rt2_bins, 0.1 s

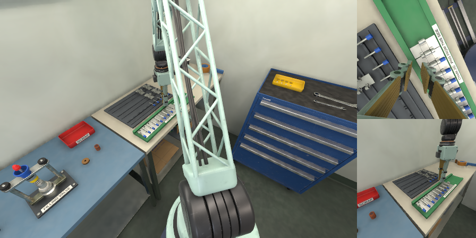R 600 -495 69, 0 0 -100, -80 59 0, 26. Camera 28 143 726, 42 -58 -70, -81 -58 0

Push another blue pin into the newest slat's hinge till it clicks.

0 136 132 127 128 130 100 218
